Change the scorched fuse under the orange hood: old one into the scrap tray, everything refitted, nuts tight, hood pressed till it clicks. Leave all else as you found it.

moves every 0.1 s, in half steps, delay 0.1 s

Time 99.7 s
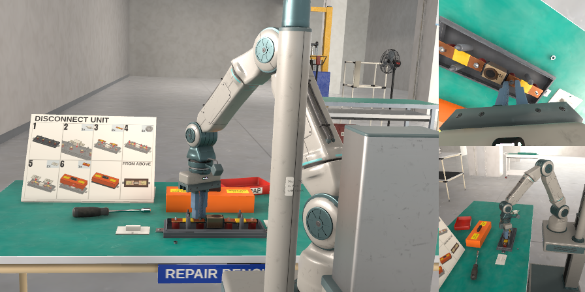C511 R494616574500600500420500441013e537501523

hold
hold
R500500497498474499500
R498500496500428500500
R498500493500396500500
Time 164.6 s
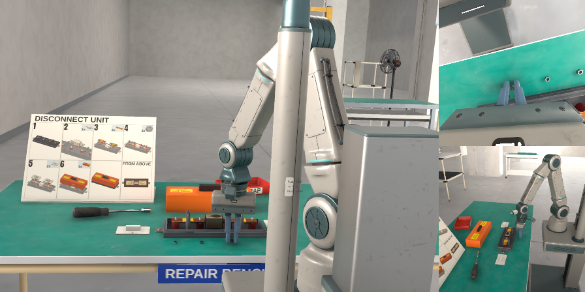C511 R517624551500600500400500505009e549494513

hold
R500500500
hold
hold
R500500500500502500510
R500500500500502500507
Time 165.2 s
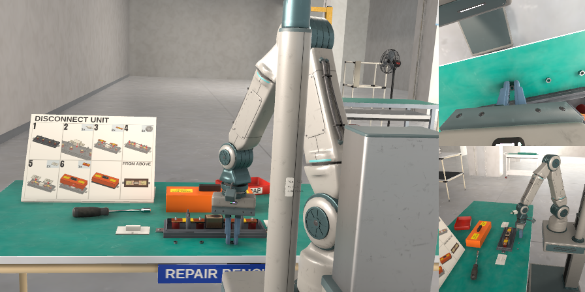C511 R517625551500600500400500505014e549494513

R500500500500500500500
hold
R500494500
R500486500
R500470500
R500454500
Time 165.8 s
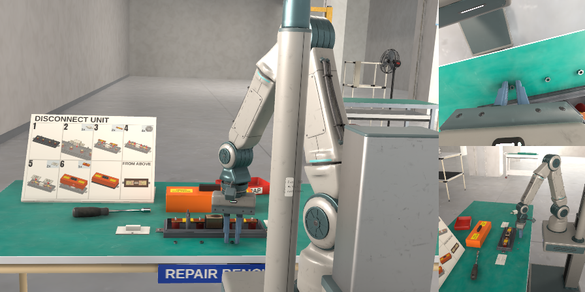C511 R517624551500600500400500505016e550493512

R503438505500512500500
R510428516500538500500
R518438531500566500500
R525466542500590500500
R528490547498606499500
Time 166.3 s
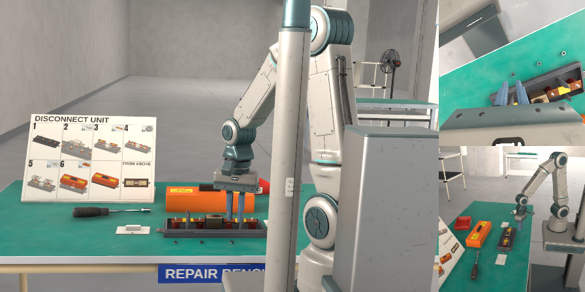C511 R519608554500600500405500530016e557490502

R528500550498610499500
R528502550500610500500
R530502549500612500500
R530502549500608500500
R527502546501602498500
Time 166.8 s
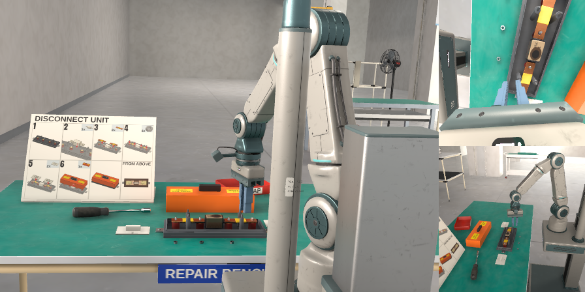C511 R526607567500600500472500596016e555491508

R522502539501588498500
R517502530501566498500
R513504519500542500500
R506508508
R502508501
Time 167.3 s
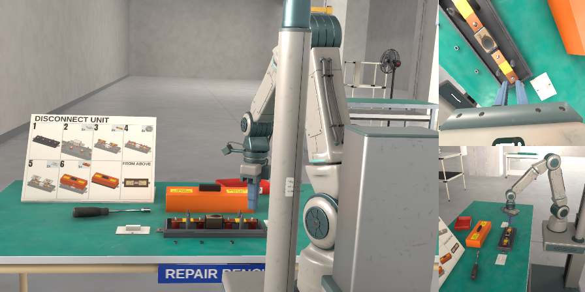C511 R532608576500600500540500592016e553493513

R498508499
R500504500500500500500
hold
hold
hold
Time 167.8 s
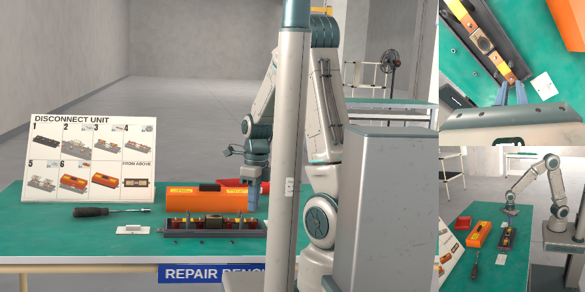C511 R532610576500600500542500591016e553493514

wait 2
R498512499
R497524500503500500500
R497530500
R500526500
R500518500
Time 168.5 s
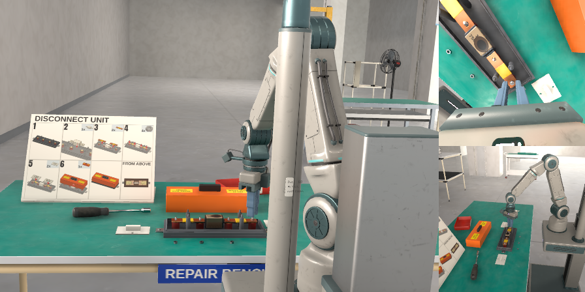C511 R531614576500600501542499591016e551494516

R500510500
R500504500
R500502500500500500484
hold
hold
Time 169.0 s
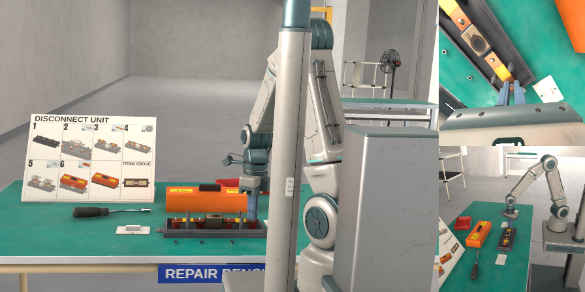C511 R531616576500600501542499591009e550495517

hold
R500500500500492500500
R500500500500452500500
R500502500500406500500
R500500500500384500500
R500500500500380500500
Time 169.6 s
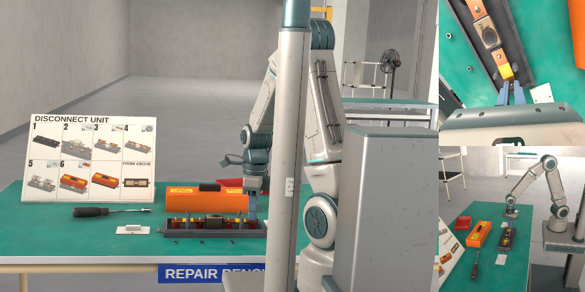C511 R531616576500600501510499600009e552495518

R500500500500380500500
R500500500500380500500
R500500500500380500500
R500500500500378500500
R500500500500378500500
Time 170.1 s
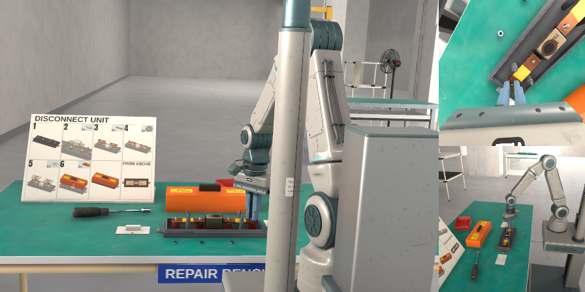C511 R531616576500600501416500555009e556495519

R499500502500380500500
R499500502500380500500
R499500502500380500500
R499500502500380500500
R497500500502380501500
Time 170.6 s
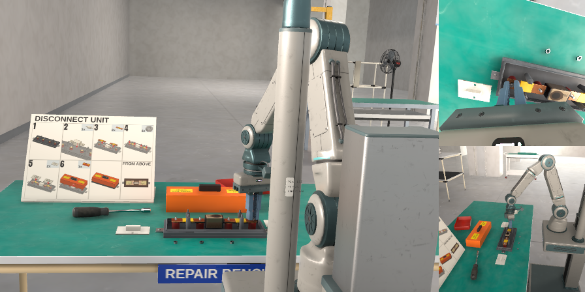C511 R532616576500600500413500451009e560495521

R497500500502378501500
R497500500502378501500
R497500500500380500500
R497500500500380500500
R497500500500378500500
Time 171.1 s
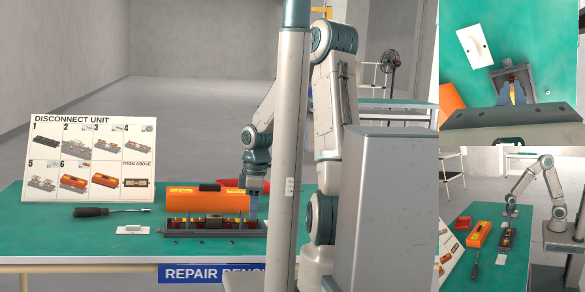C511 R532616576500600500503500400009e565496524

R497500500500378500500
R498500499500380503500e534508516
R497500497500380503500
R497500497500380503500
R497500497500388500500
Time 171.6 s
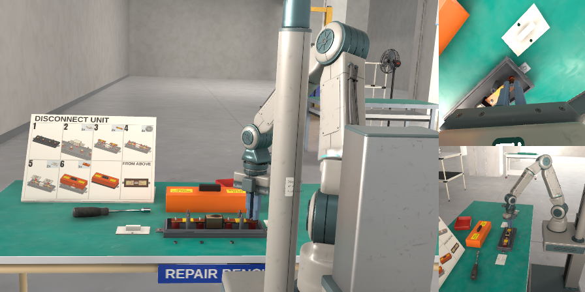C511 R532616576500600500590500457009e573497527

R498500499500428500500
R498500499500472500500
hold
R498500499499500502500
hold
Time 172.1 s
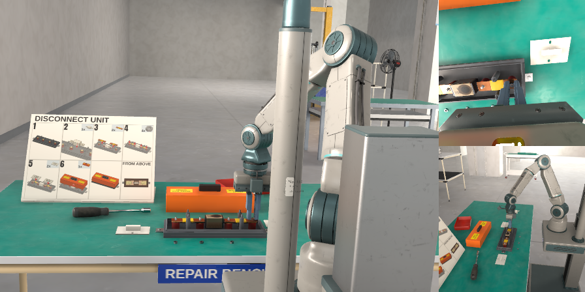C511 R532616576501600501600499509009e577499529

hold
R498500499500500500510
R498500499500500500508
hold
hold
